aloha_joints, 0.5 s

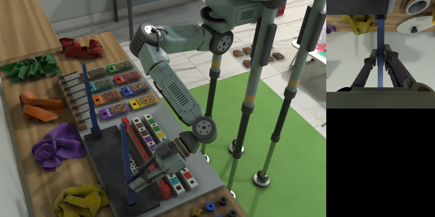R joints -10 111 -107 97 -133 90 -69, 744 446 926, 90 3 -43, -3 100 0, 17. Torso joints 601. Base. Camera 915 1002 1742, -31 -67 -68, -91 42 0
[-0.181, 1.933, -1.875, 1.691, -2.326, 1.565, -1.205, 0.15, 0.601, 0.000, 0.000, 0.000]

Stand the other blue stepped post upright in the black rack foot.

[-0.183, 1.927, -1.888, 1.702, -2.337, 1.565, -1.199, 0.00, 0.601, 0.000, 0.000, 0.000]
